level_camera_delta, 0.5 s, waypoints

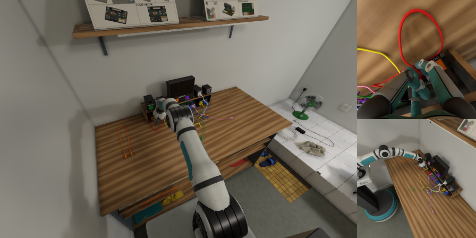R -162 798 855, -17 92 35, -41 -39 83, 24, tips 0 28 99, 9 -4 147, 11 12 147, -11 12 147, -9 -4 147. Base. Camera 835, 0 68 73, 100 0 0

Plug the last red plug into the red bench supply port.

R496499504500501501486t500500501i490510494m490496495r510498497l510511493 B500499500
